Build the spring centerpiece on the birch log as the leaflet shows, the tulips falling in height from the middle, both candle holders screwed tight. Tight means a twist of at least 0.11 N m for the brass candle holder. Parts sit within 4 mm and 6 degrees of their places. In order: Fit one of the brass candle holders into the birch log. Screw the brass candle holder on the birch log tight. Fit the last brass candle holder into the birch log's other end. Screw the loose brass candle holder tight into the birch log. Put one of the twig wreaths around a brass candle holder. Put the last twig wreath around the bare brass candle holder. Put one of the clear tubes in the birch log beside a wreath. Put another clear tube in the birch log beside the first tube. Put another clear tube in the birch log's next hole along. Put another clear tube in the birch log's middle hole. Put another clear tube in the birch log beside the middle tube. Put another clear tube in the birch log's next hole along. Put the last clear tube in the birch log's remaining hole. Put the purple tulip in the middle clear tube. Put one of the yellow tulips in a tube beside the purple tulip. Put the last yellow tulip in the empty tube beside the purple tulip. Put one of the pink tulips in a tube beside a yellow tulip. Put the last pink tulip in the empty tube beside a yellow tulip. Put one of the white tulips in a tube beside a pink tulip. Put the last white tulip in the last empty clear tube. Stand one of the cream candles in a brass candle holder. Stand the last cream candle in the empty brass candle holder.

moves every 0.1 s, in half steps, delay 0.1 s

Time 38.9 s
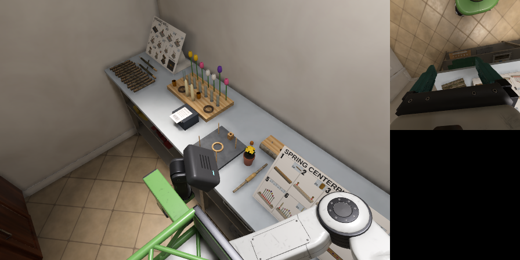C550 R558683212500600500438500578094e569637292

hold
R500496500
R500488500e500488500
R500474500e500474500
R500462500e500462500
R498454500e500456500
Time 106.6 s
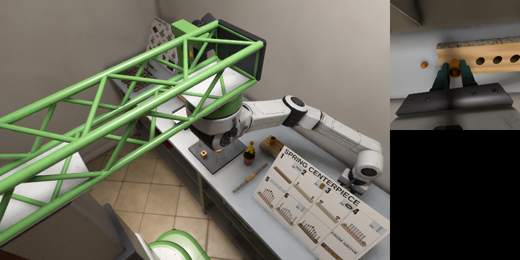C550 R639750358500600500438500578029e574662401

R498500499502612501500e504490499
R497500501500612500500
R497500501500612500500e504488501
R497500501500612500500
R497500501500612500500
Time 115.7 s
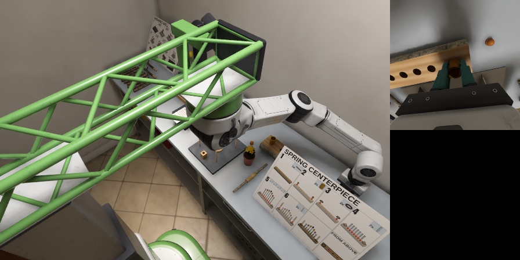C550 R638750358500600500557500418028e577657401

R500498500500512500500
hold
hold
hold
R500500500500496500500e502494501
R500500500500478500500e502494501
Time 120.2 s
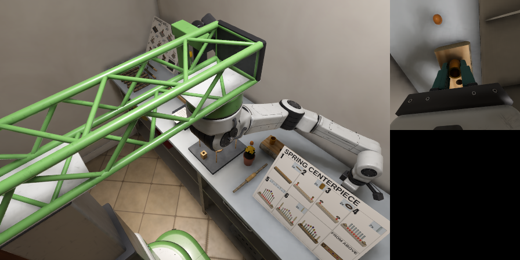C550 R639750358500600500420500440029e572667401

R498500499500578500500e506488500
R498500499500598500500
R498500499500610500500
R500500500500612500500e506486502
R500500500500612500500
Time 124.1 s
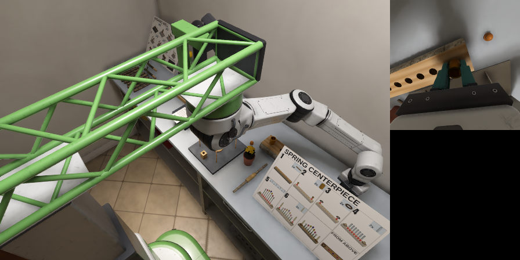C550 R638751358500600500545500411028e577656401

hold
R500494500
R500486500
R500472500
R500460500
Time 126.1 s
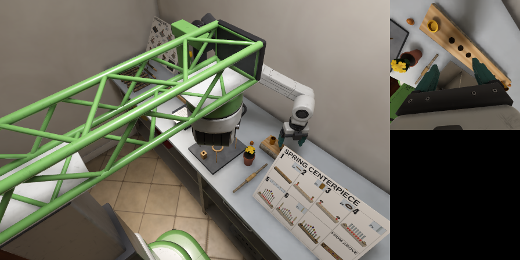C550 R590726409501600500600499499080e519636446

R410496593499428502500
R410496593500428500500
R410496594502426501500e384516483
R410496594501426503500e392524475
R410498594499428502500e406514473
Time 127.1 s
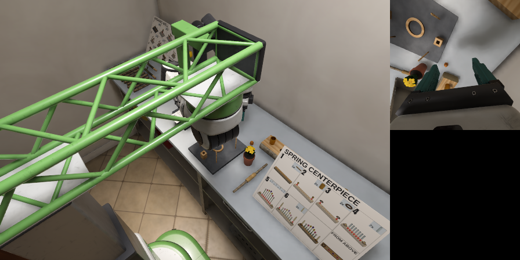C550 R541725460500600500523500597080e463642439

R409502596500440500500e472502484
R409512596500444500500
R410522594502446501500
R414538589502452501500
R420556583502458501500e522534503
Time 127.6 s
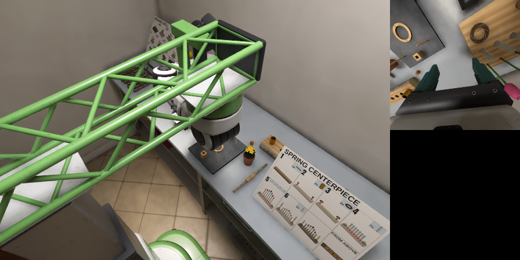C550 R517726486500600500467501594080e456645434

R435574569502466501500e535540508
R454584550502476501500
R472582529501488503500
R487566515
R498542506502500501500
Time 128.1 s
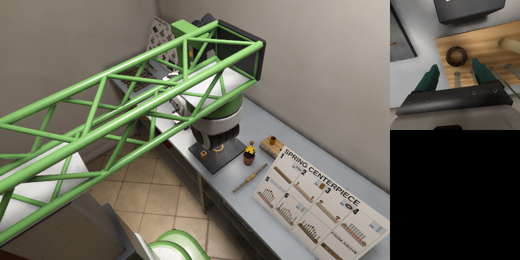C550 R498746504500600499438500579080e465656435

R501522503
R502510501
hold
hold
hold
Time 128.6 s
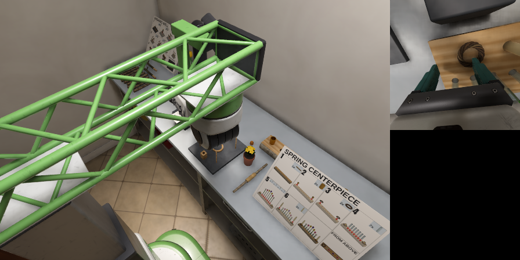C550 R498752505500600500438500579080e469660435

hold
hold
R492494504
R482490511
R467486523
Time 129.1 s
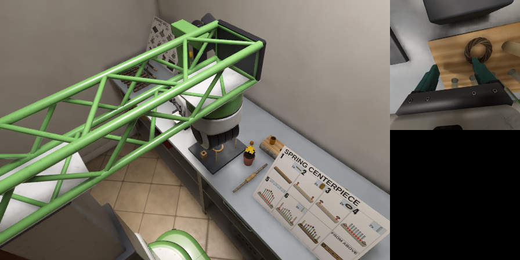C550 R497751506500600500438500579080e469660435

R459486529
R464498526
R475510517
R489512509500500500500
R495506503
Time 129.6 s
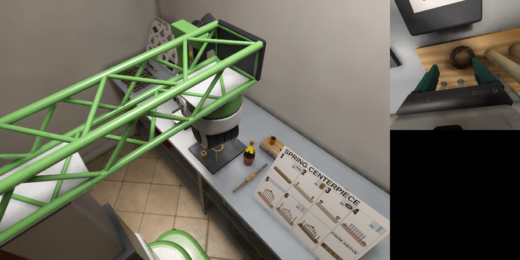C550 R489751512500600500438500579080e473660437

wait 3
R500500500
hold
hold
R486502510
R474504521
R480508515
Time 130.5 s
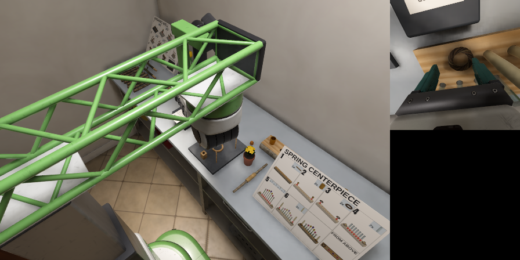C550 R488752512500600500438500579080e476661438

R494514504500500500500
R499522502
R501526498e565518502
R499520496e541516497
R498508499e515510494
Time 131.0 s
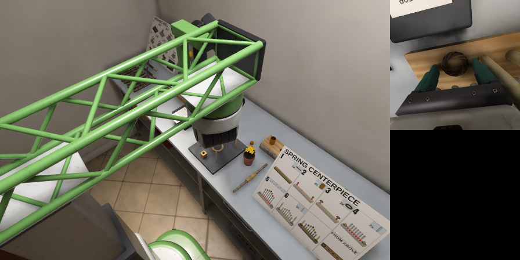C550 R485757514500600500438501579080e490664439

R500502500e501508496
Re499504497
hold
R500500500500500500460
R500500500500500500460
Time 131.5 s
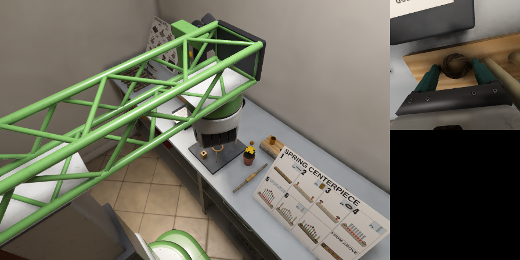C550 R485758514500600500438500579080e492666439

R500500500500500500460
hold
R500500500500500500460
R500498500500500500490
R500498500500500500490
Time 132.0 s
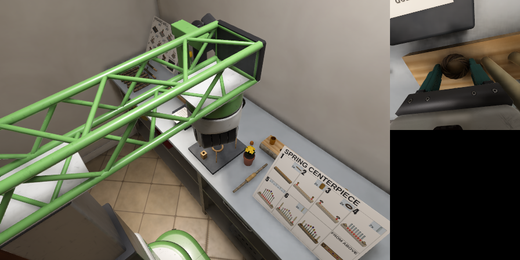C550 R485758514500600500438500579066e493666439

R500500500500500500490
R500500500
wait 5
R499492502e489494501
R499484502e475486504
R499472502e442476504
R500462500e422468501
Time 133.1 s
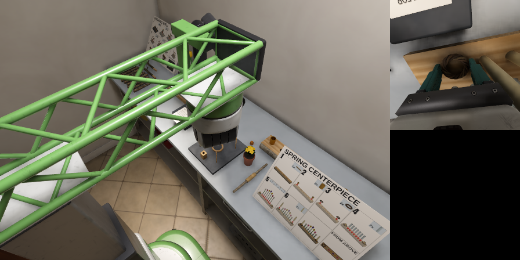C550 R485756515500600500438500579066e490665439

R498450499
R503440497
R515432486
R526430471498502499500
R549436447
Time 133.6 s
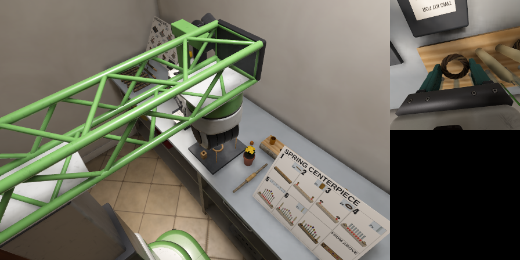C550 R487741513500600500438499579066e471654438

R570448428498504499500e440454484
R586460413e456464487
R593470404498504499500e470472490
R598480402499504497500e486478498
R598486400499506497500e501484504
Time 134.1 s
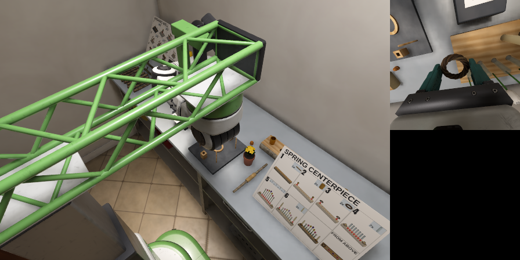C550 R507729492499600501441499581066e456644434

R600490400498506499500e512492508
R600492400498506499500e523494514
R600492400498506499500e535496520
R598492400498506499500e545498523
R598492400498506499500e555506525
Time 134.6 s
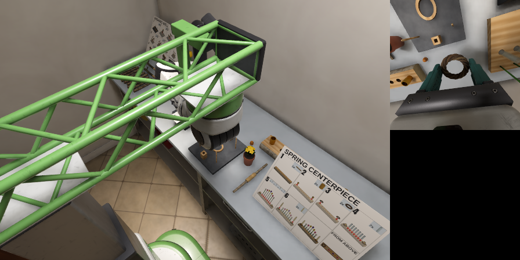C550 R533727466500600500445500584066e459640437

R598494400498506499500e565508526
R598494400498506499500e575508527
R596492401500506500500
R596492401500506500500
R598492402500506500500e604516517
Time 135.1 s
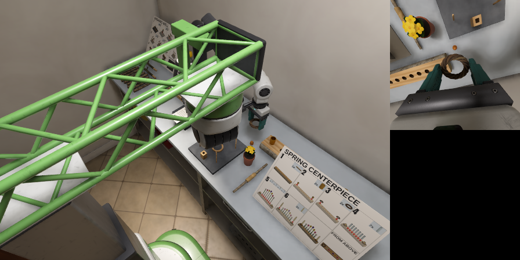C550 R559725440500600500450500586066e478642444

R598492400498506499500e612516512
R598492402498506499500e616514505
R596494401500506500500e621516496
R596492401501506498500e625516486
R596492401501506498500e626516476
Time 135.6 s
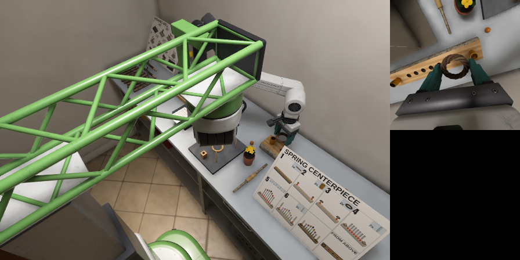C550 R585723413500600500454500589066e508646446

R596492401e627512466
R597494399500504500500e626510457
R598496402498506499500e623508448
R596500401e618508438
R596504401501504498500e612510428
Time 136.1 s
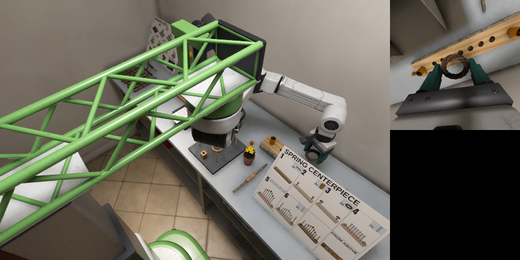C550 R611722387500600499458501591066e542649436

R595516403e605514419
R594530407501502498500e597518410
R581548419e578524412
R564562435e555532421
R540564461e532532443
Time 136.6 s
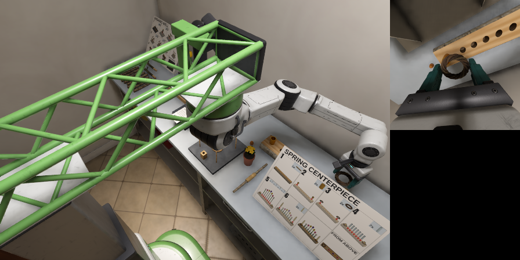C550 R633728364499600500460500592066e569654414

R521556482
R508538496
R502520501
R499506502
hold
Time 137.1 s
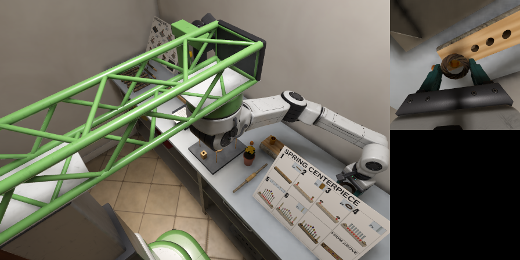C550 R639741358500600500460500592066e573660404

hold
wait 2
R501504498
R499508497500502500500
R497514497
R498520499
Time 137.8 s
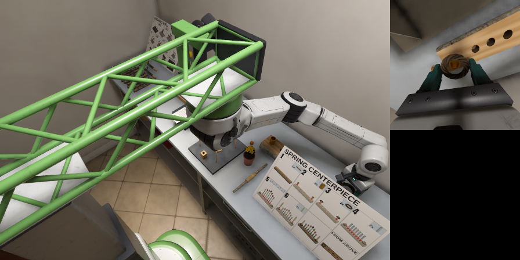C550 R638742358500600500461500592066e573660404

R500524500
R500528500
R500532500
R500534500
R500526500
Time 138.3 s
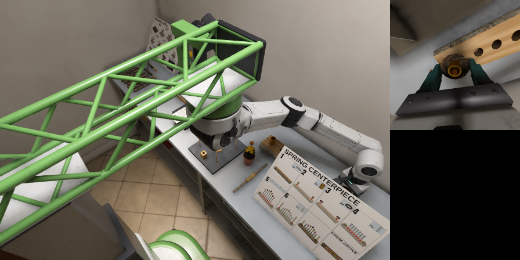C550 R638750358500600500461500592066e573664402

R500516500
R498508499
hold
hold
hold
R501500498499500502513
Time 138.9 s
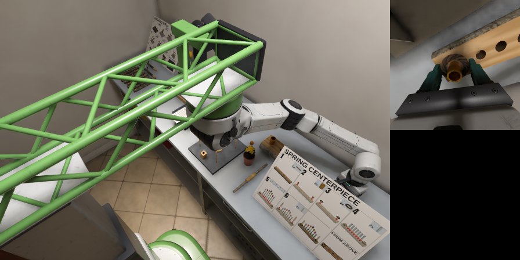C550 R638753358500600500461500592066e573666400

hold
hold
hold
hold
hold
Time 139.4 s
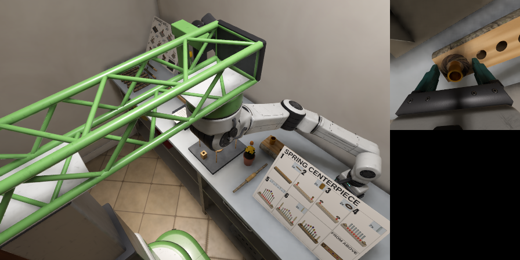C550 R638753358499600500461500592079e573667400

R499494502
R499482502e503484509
R500464500
R501446498
R497428501
R494410506
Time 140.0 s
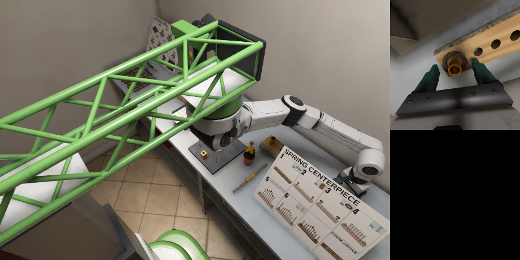C550 R638746358500600500461500592079e573663403

R486400516500498500500e493448542
R474398527e480444554
R458410543500494500500e467452563
R443430559500490500500e447466571
R432452572499488502500e434478573
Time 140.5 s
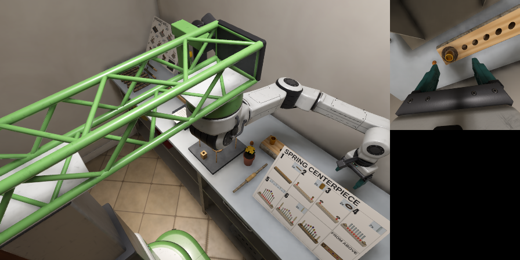C550 R633721364500600500459500591079e569650415

R426472579499486502500e422488571
R421490579499482502500e412494568
R420502581500480500500
R420514581499480502500
R423520580499480502500
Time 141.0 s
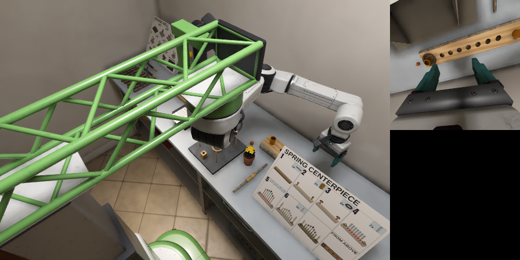C550 R615714382500600500448501585079e547647434

R423524580499480502500e401506539
R423524580502480501500
R423524580502480501500
R424526578500480500500e397506519
R425526580499480502500e399502513
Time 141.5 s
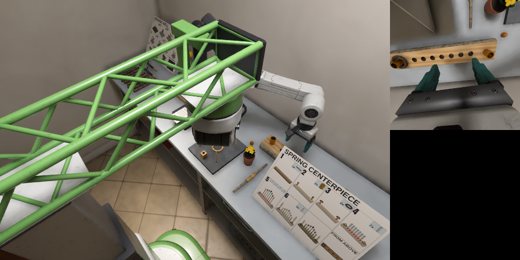C550 R593721406500600500431500573079e520650444

R423526580499482502500e403502506
R424526578500486500500e405502500
R426524577500488500500e413500496
R435520569500492500500
R449516553502496501500
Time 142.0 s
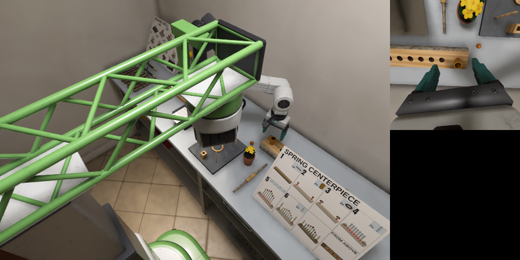C550 R573728427500600499421501561079e494650445

R468510534
R484504518
R493502508
hold
hold
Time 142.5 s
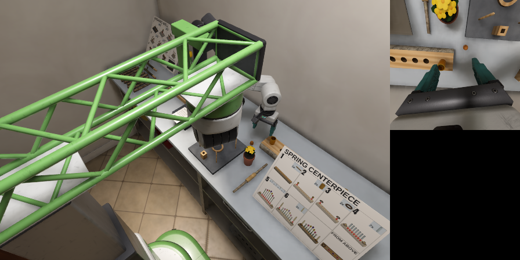C550 R565730435500600500420500560079e485650444

hold
B500502500
B500509500
B500518500
B500526500
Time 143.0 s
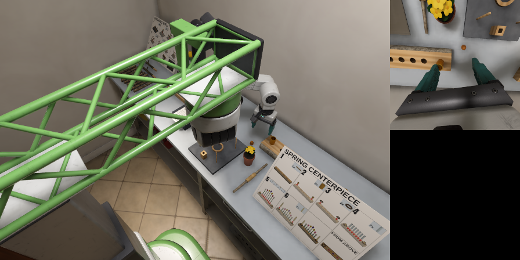C550 R563730438500600500420500560079e484650445

B500534500
B500540500
B500545500
B499548500
B499548499
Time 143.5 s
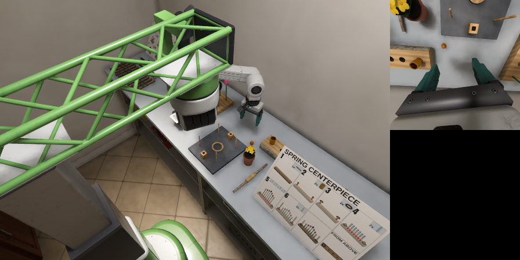C550 R549730455500600500420500560079e472650461

B500548500
B500545500
B500540500
B500533500
B500525500
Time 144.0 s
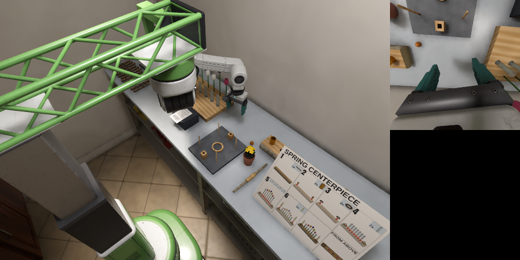C550 R535730472500600500420500560079e456650480

B500517500
B500508500
hold
hold
hold
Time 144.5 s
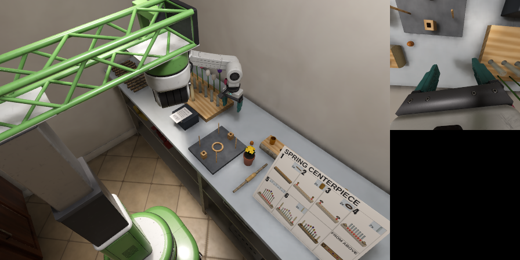C550 R530730478500600500420500560079e451650487

R491498510
R478494522500498500500
R458490543500494500500
R443486559500492500500
R430484572500490500500e435476487
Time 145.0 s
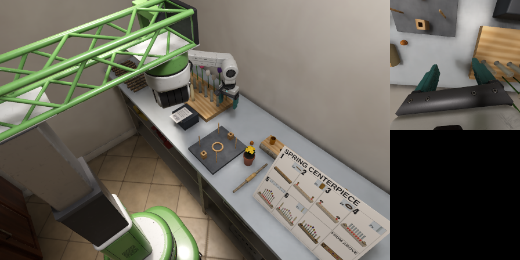C550 R524729485500600500418500558079e446649486

R426484577500488500500e435474485
R424484578500486500500e441480482
R423484580500486500500e446486480
R423482580500484500500e455482483
R423482580500484500500
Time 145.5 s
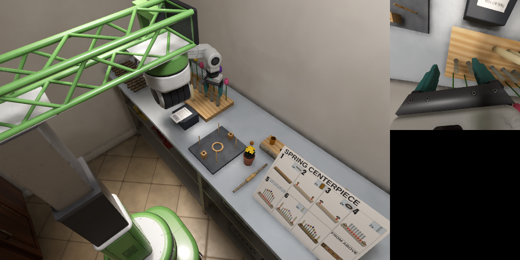C550 R504725506500600500412500548079e430644481

R423484580500484500500
R424484578500482500500
R424486578502482501500e482490492
R426492579502482501500e491490497
R423500580500484500500
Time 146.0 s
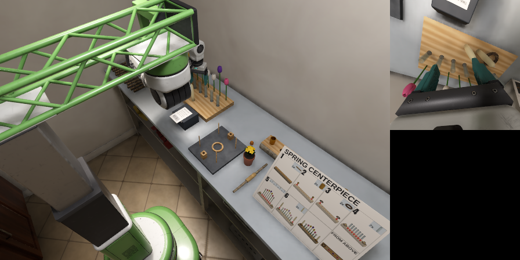C550 R486721525500600500406500535079e421641477

R423508580500484500500
R426522577502484501500
R431538574502484501500
R438558566502486501500e536532512
R448574555502488501500e549542516
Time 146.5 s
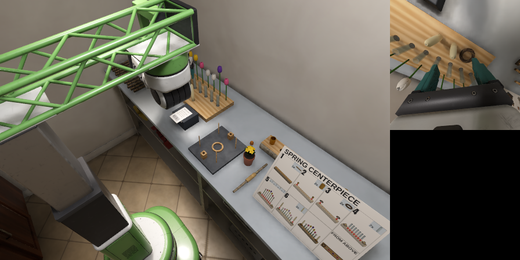C550 R464727547501600500402501519079e423645478

R462588540501490503500e559550513
R477594526501492503500
R489582515502496501500
R496560507
R499534502
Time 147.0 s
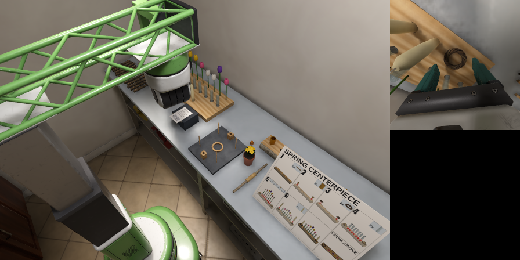C550 R456748555500600499401500512079e439658481

R502516501
R502506501
hold
hold
hold
hold
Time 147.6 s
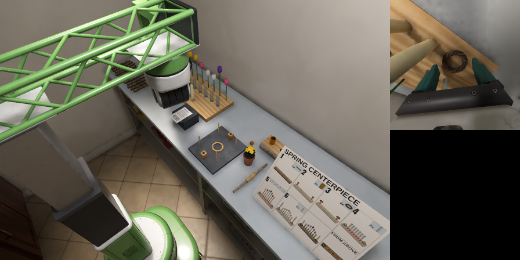C550 R456752556500600500401500512079e443661481

R501506498
R499514497500498500500
R501524498
R501528498
R501522498
R500512500
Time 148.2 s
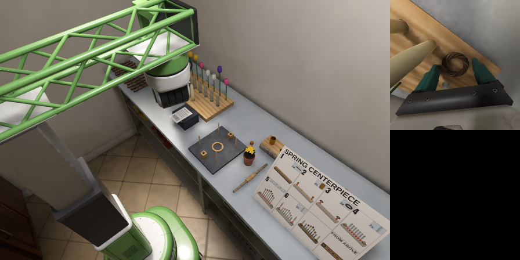C550 R456756555500600500401500511079e446663481

hold
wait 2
R500498500500500500460
R500498500500500500460
R500500500500500500460
hold
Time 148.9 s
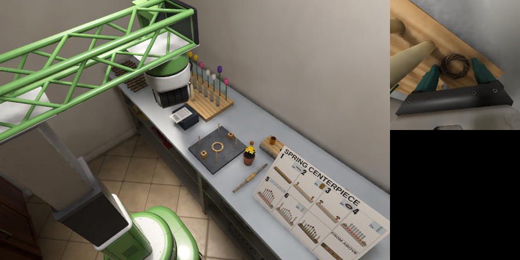C550 R456758555500600500401500511079e449664481

hold
R500498500500500500460
R500498500500500500490
R500498500500500500490
R501500498500500500490
hold
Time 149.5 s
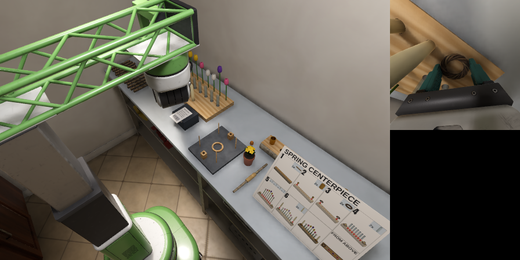C550 R456758555500600500401500511066e449664481

R498500499
hold
hold
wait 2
R500492500
R500482500
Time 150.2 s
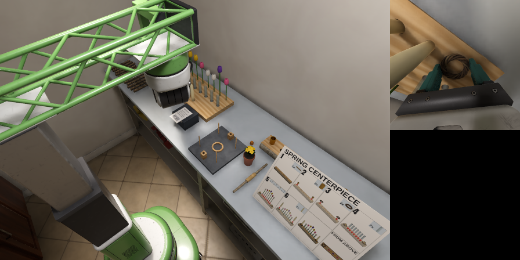C550 R456758555500600500401500511066e449664481

R500462500
R501442498
R501412498e435446500
R503390497e436432502
R511378487
